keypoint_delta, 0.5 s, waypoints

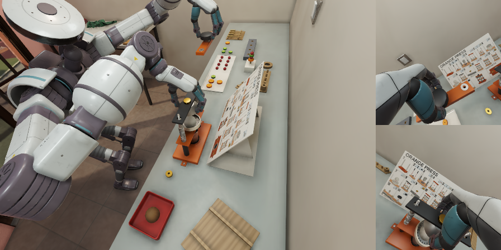R -53 459 515, 0 100 0, 94 0 -35, 66, tips 22 15 153, 34 101 155, 10 101 155. L 45 336 842, 0 100 0, -94 0 34, 47, tips 20 -23 153, 34 -90 155, 9 -91 154. Base. Camera 697, -8 74 66, 99 11 0

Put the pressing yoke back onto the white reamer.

R500502501514500492486500502t503537492i498482497m500481496 L499498500515501495487501505t504471493i498515496m500513496 B500500500
